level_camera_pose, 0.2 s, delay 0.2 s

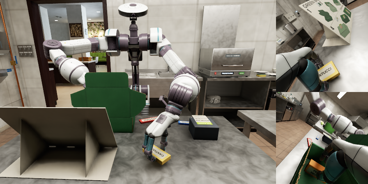R -100 383 862, 26 96 -7, 94 -27 -20, 38, tips 21 29 153, 30 88 154, 5 87 155. L 71 406 538, 1 100 -1, 76 0 65, 51, tips 22 -21 153, 30 -92 155, 5 -92 155. Base. Camera 453, 0 27 96, 100 1 0
R475596466526596493594473480038t500500500i500500500m500500500 L518602385501600499576500565051t500500500i500500500m500500500 B500500500

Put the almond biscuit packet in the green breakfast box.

R472574469522597495597478491034t500502500i500499500m500498500 L523580395504600501575496566036t501488499i500507499m500505499
